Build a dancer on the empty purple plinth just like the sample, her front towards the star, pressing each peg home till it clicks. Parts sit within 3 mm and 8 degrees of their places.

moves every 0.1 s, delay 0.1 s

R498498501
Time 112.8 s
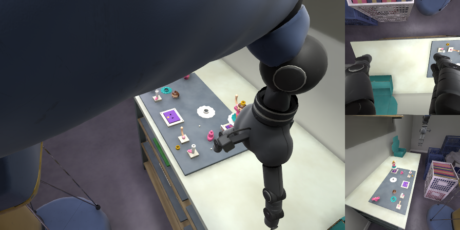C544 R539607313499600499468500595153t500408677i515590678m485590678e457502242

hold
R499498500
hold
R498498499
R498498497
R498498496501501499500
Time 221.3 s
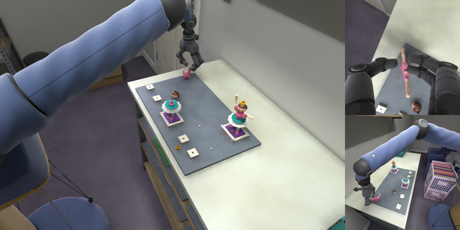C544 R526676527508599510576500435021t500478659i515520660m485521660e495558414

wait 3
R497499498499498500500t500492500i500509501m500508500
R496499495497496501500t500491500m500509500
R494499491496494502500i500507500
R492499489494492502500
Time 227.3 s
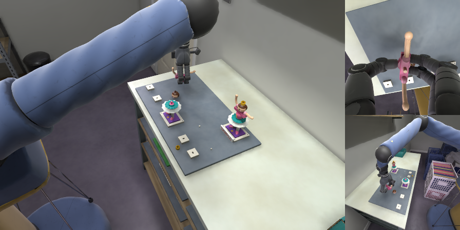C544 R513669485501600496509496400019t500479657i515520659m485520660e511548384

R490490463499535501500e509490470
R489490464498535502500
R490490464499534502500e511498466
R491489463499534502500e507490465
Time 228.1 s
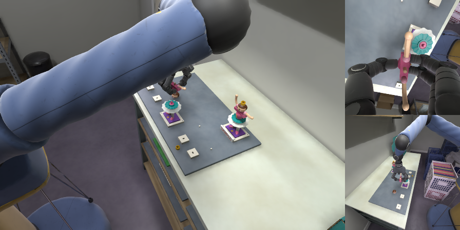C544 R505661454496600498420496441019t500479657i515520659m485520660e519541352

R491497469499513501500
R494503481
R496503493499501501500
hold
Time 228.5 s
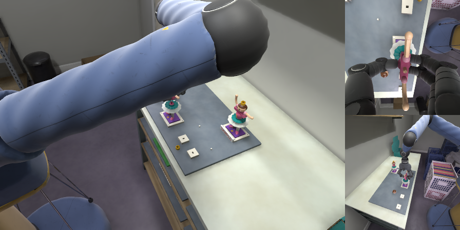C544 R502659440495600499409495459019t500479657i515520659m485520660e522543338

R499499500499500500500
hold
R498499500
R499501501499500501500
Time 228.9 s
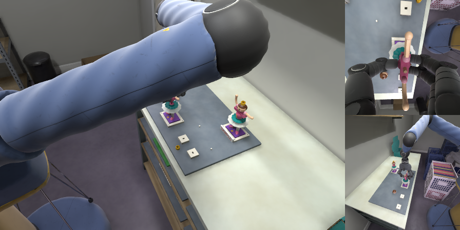C544 R502660440494600498409494459019t500479657i515520659m485520660e522543338

R499503501
R499504501499499501500
R499504501
R499503501499500500500
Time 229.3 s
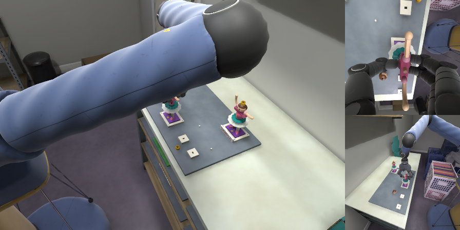C544 R502661440493600497409492459019t500479657i515520659m485520660e523544339

R499502500
R499502500
R499502500t500515493
hold
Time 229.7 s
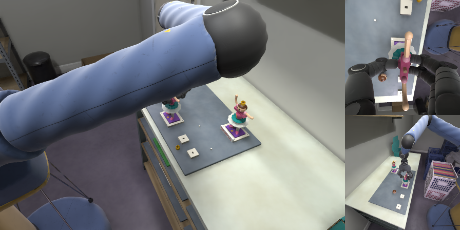C544 R502663440493600496409492459019t500479657i515520659m485520660e523545340

hold
hold
R498501500
R498504500
R499505500
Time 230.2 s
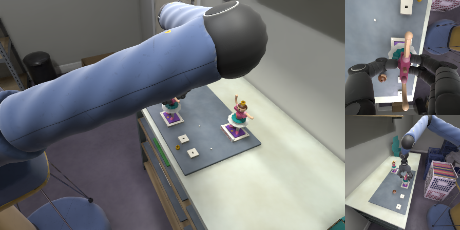C544 R502664440493600496409492459019t500479657i515520659m485520660e523545340

R499505500
R499504500
R499506500
R499508500
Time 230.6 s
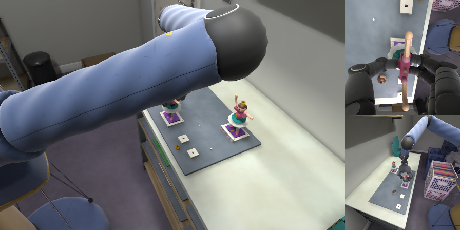C544 R502666440492600496409491459019t500479657i515520659m485520659e523546341

R499508500
Rt500516492i500486494m500485493
R499507500
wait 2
R499503500
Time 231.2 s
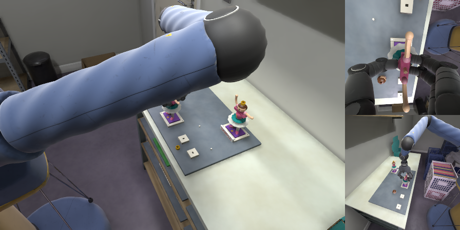C544 R502666440492600496409491459019t500480656i515521659m485520659e524547341

R498499500t500512495i500489496m500488496
R498499500t500504499i500496499m500496499
Rt500499500i500500499m500500499
Rt500498500i500502500m500502500
Rt500497500i500503500m500503500
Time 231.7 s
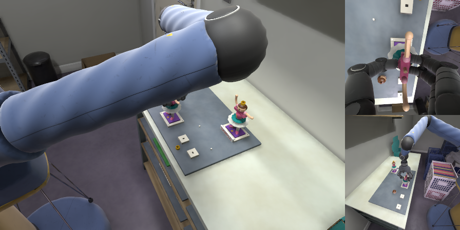C544 R502666440492600496409491459021t500478657i515521659m485521660e524547341

Rt500496500i500504500m500504500
hold
Rm500503500
Rt500498501i500502500
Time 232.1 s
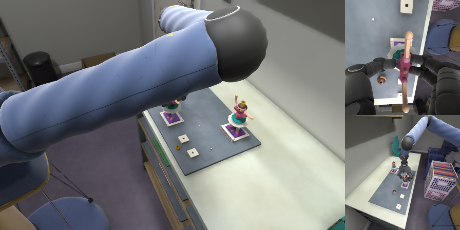C544 R502666440492600496409491459028t500474656i515525659m485525659e524547341

R499498501
R499497501t500498502i500501501e499497500
R499493500m500501500
R498488500
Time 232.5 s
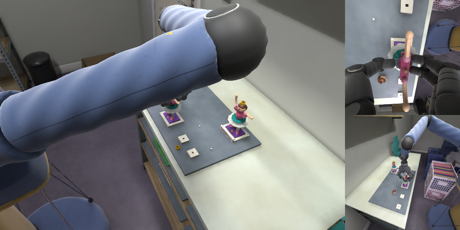C544 R502666440493600496409492459033t500472658i515527660m485527660e523546341

R498481500e494484497
R498473501t500496500i500504500m500504500e488471498
R499462503e486469498
R499456507e487474499
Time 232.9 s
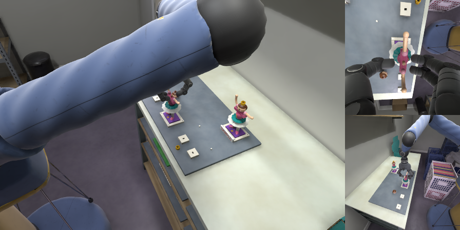C544 R502657440493600496409492459037t500470659i515529660m485529660e520538340

R500459516500500499500e488479508
R501468526e489484519
R503483537500499499500
R504496544500499498500
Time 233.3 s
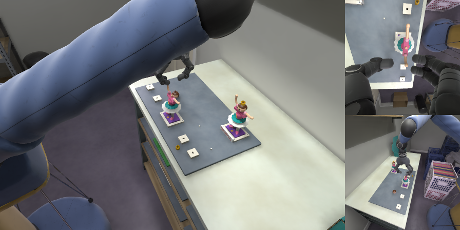C544 R503641448493600497409493459041t500468658i515531660m485531660e515528343

R504509546501500498500
R503519545501500498500
R503530538501500498500e498519540
R502538532501500497500
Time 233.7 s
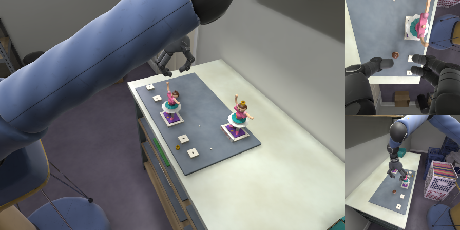C544 R505647467495600497409494458041t500468659i515531660m485531660e512530361

R501544524502500497500
R500547517502499498500
R500545509502499498500
R500542505e506525512
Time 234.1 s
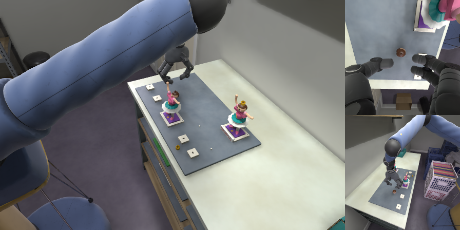C544 R506665477498600498410497458041t500468659i515531660m485531660e512541374

R499531502
R498520501
R499508500
R499502500
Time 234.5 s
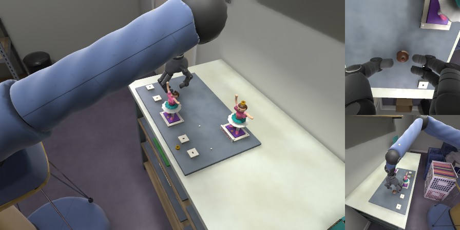C544 R506678478499600498410498457041t500468659i515531660m485531660e514548378

hold
hold
R499505500
R499511499
R499515499
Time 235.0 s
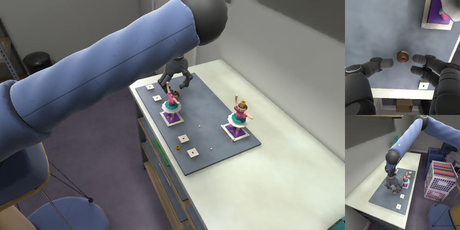C544 R507679478499600499410499457041t500468659i515531660m485531660e515549378

R499514500t500502500i500498500m500498500
R498512500t500504500m500499500
R498509500t500502500i500498500m500498500
R499505500t500502500m500499500
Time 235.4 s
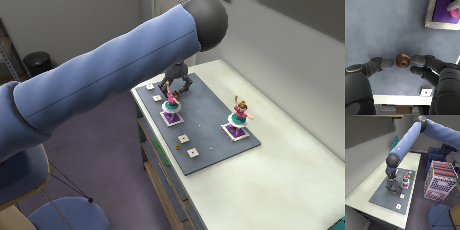C544 R507685478499600499410498457038t500469658i515530660m485530660e516554379

Rt500503499i500498499m500498500
R499499500t500499500i500499500m500499500
Rt500502500i500496500m500497500
Rt500503501i500496501m500496501
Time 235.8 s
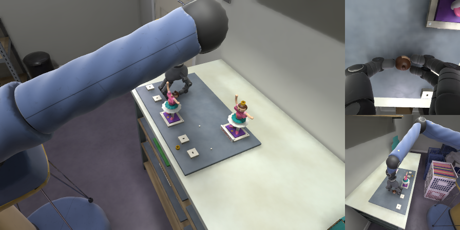C544 R507687477499600499410498457035t500471658i515528660m485528660e516555379

Ri500495500m500496500
Rt500503500i500495500m500495500
Rt500498500i500495500m500495500
Rt500501498i500498499m500499499
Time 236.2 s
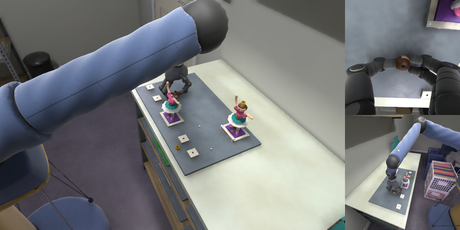C544 R507687477499600499410498457027t500474659i515523660m485524660e516555379

Rt500507496i500496497m500496497
Rt500513494i500493496m500493496
Ri500492496m500491496
Rt500512495i500490496m500490496
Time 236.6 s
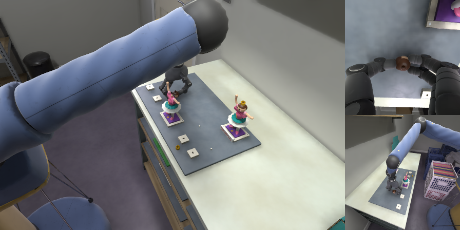C544 R507687477499600499410498457025t500476657i515522660m485523659e516555379

Ri500489496
hold
Rm500489496
hold
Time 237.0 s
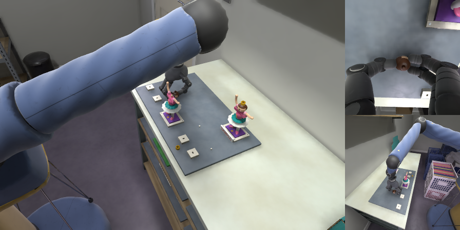C544 R507687477499600499410498457024t500476658i515522660m485523659e516555379

hold
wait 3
R499493500
R499487500
R499479500
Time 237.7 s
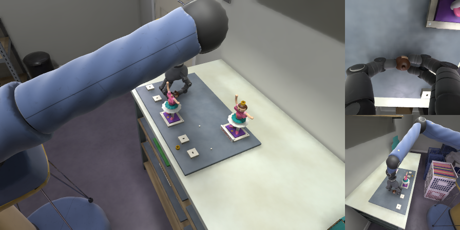C544 R507686477499600499410498457024t500476658i515522660m485523660e516554379

R498473499
R498463497e494478495
R498455494
R497450490499500500500
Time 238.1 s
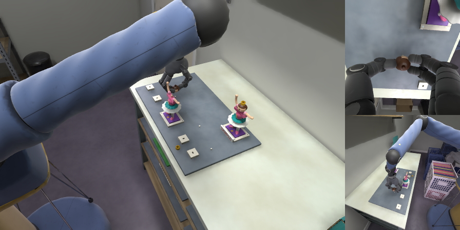C544 R507675477499600499410499457024t500476658i515522660m485523660e514547376

R497450485
R496451480e494472479
R496455475499501500500
R495460469i500489494
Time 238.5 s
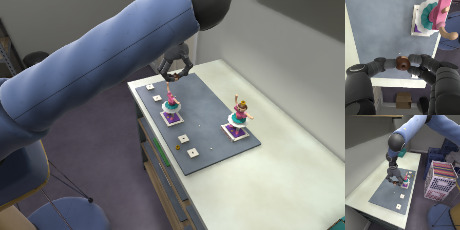C544 R506655471499600499410499457024t500476658i515522660m485523660e512535367

R494464464498500500500e497477466
R494471459e490468465
R493478457e491472463
R493492461e499489467
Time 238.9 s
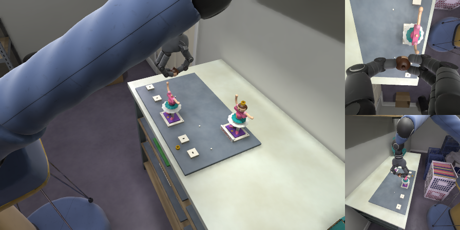C544 R504640456500600498409499458024t500476658i515522660m485522660e510523352

R495506468499501500500
R497521478
R498529486
R498527493
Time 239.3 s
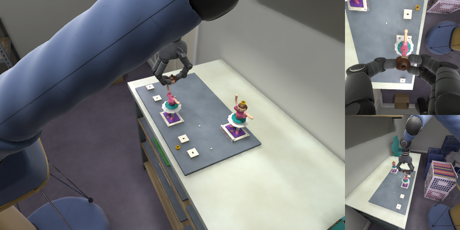C544 R502641442500600498409499459024t500476658i515522660m485522660e511521340

R498518498499500500500
R498508500
hold
hold
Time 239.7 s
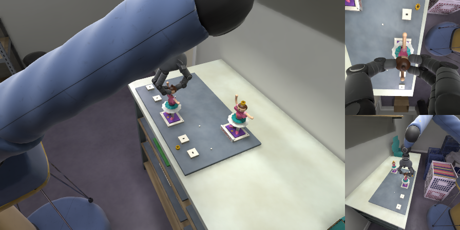C544 R502650440500600496409498459024t500476658i515522660m485522660e514526341

R498501500
R498503500e501502501
R499504500e501502501
R499503500
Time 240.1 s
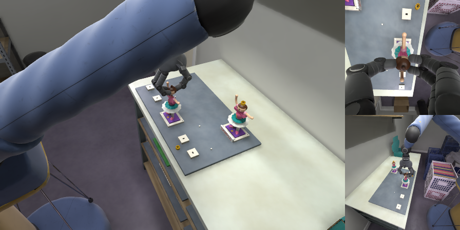C544 R502651440500600496409498459024t500476658i515522660m485522660e514526341

R498503500
R498502500
R499502500
R499502500
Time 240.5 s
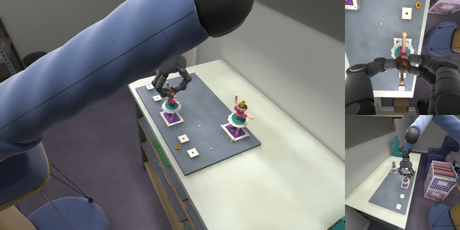C544 R502653440500600496409498459024t500476658i515522660m485522660e514527341

hold
hold
hold
R498501500
R499504500
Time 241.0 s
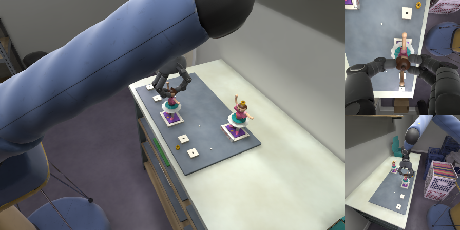C544 R502654440500600496409498459024t500476658i515522660m485522660e514527341

R499505500
R499505500
R498504500
R498504500
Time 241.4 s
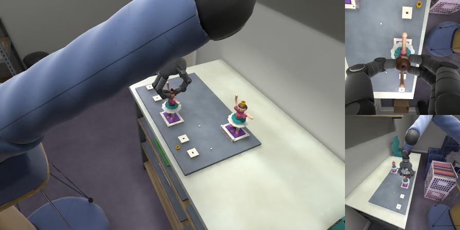C544 R502655440500600496409498459024t500476658i515522660m485522660e515528342

hold
R499502500
Rt500511496i500488494m500489495
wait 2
R498501501
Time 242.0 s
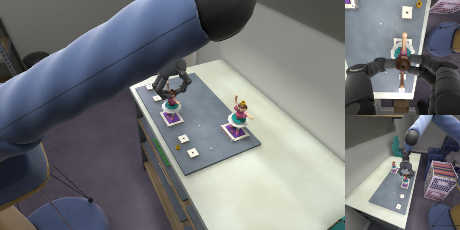C544 R502656440500600496409498459024t500476658i515522660m485522659e515529342

R498499501t500508497i500491496m500492497
Rt500503499i500497499m500497499
Rt500499500i500501500m500501500
Rt500498500i500502500m500502500
Rt500497500i500504500m500503500
Rt500496500i500504500m500504500
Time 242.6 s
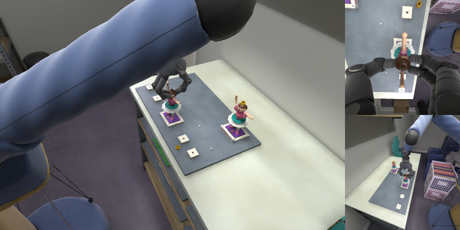C544 R502655440500600496409498459027t500474658i515523660m485524660e515529342

Rt500495501i500507500m500505500
Rt500497500i500505500m500504500
Rt500499500i500502500
hold
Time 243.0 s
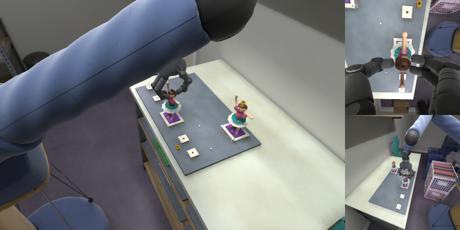C544 R502656440500600496409498459037t500469658i515529660m485529660e515529342

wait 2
R499493500
R498487500t500505500i500496500m500496500
R498481500i500495500
R498480497m500495500e495490494
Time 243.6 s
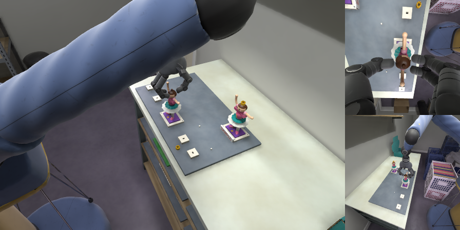C544 R502653440500600497409498459036t500471658i515528660m485529660e514528341

R500484488500497500500t500501500i500499500m500499500
R501491477500493500500t500505498i500496498m500496498
R502499464500484500500t500499500i500499500m500499500
R503504457500476500500t500503499i500495499m500496499e502500461
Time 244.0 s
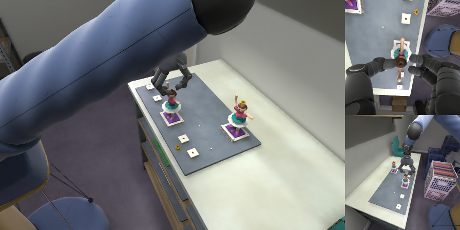C544 R502647435500600497411498454027t500475658i515524659m485525659e513524335

R503506455500470500500t500498501i500501501m500501501e500500459
R502507457500467500500t500499501m500501501e500503459
R502511459500467500500e501507460
R503517461500467500500e503511463
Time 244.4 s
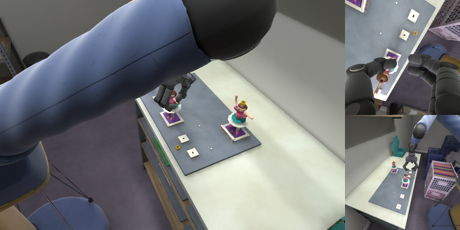C544 R504650416501600498437499422025t500475658i515523660m485523659e513524317

R502525465500467500500e510525467
R502531470500467500500e514535471
R502536478500468500500e514534480
R501539484500468500500e512530489
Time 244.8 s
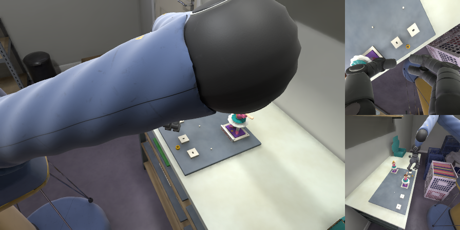C544 R505660401501600499481499402027t500475658i515524660m485524660e516532303

R499540490500473499500e515538493
R499539493500479499500e515540495
R499530496500488500500e511529498
R499520498500495500500
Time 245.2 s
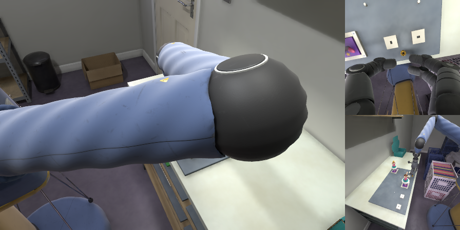C544 R506678396501600499521499402027t500475658i515524660m485524660e522547300

R498509500
hold
hold
hold
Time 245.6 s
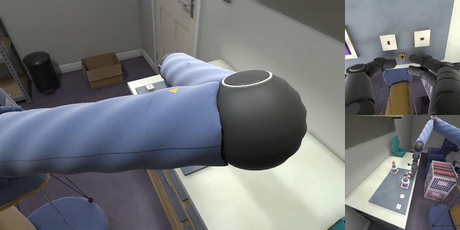C544 R506683395501600499525499403027t500475658i515524660m485524660e524551301

R499502500
R499506501
R498508501
R498508500
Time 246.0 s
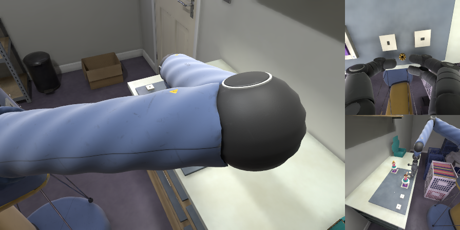C544 R506685395501600499525499403027t500475658i515524660m485524660e524552301

R499506500t500503500i500499500m500499500
R499504500t500502500i500498500m500498500
R499502500t500503499
R499501500t500505498i500496499m500496499
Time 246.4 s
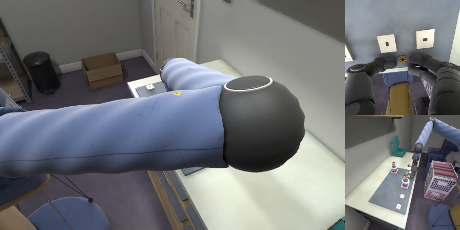C544 R506688395501600499525499403024t500477658i515523660m485523660e525554302

Rt500501500i500499500m500499500
Rt500498501
Rt500501502i500497501m500497501
Rt500504501i500496501m500496501
Ri500495500m500495500
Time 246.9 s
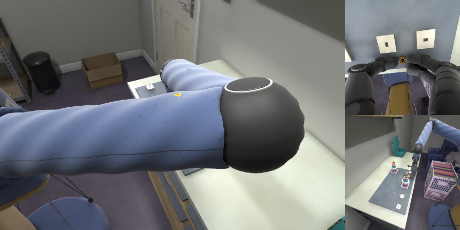C544 R506689395501600499525499403020t500478658i515520660m485521660e525554302

Rt500504500i500495500m500495500
Rt500504500i500495500m500495500
Rt500498500i500500499m500495500
Ri500500499m500495500
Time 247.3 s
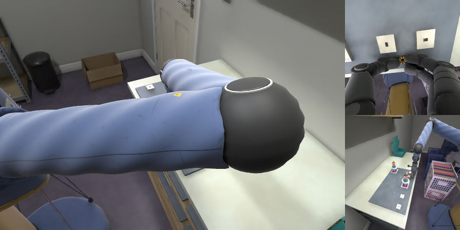C544 R506689395501600499525499403010t500483659i515516661m485514660e525554302

Rt500498499m500495500
Rt500501499m500500499
Rt500505498i500497499m500499498
Rt500507497i500495498m500497498
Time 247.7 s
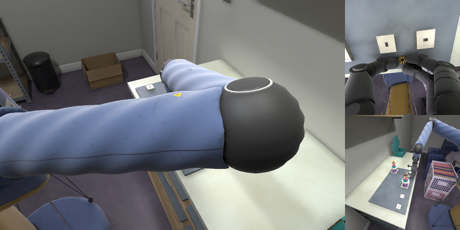C544 R506689395501600499525499403010t500481659i515516660m485509660e525554302

Rt500508497i500494497m500495498
Ri500493497
Rt500504498i500494497m500499500
Rt500502499i500495498m500502501
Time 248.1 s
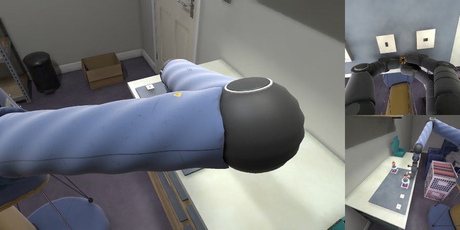C544 R506689395501600499525499403005t500484658i515517660m485506658e525554302

hold
hold
R499493500
R499486501
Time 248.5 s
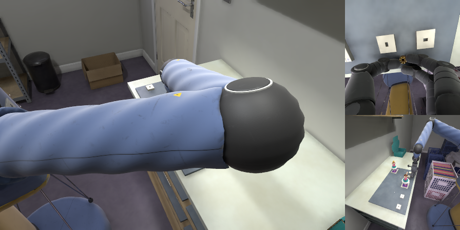C544 R506689395501600499525499403006t500484658i515516660m485507658e525554302

R498477501500502500500
R498469502500505500500e493484494
R498460506500513499500e491478497
R497454510499520499500i500495498e491476501
